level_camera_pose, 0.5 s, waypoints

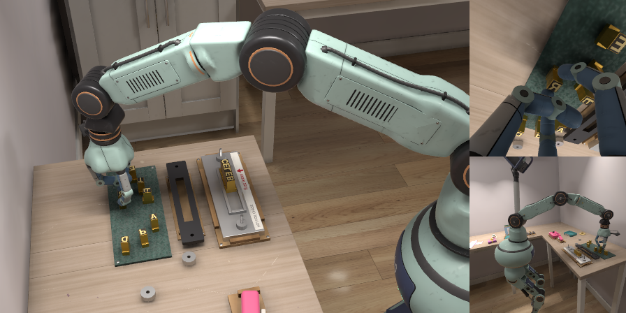R -248 881 908, 0 100 -1, 98 0 17, 33, tips 0 29 102, 20 11 147, -20 11 146. Base. Camera 922, 0 65 76, 100 0 0
R438720477500600499598500517033t500500500i500500500m500500500 B500500500

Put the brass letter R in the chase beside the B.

R438720477500600499598500517025t500499501i494496499m505497500
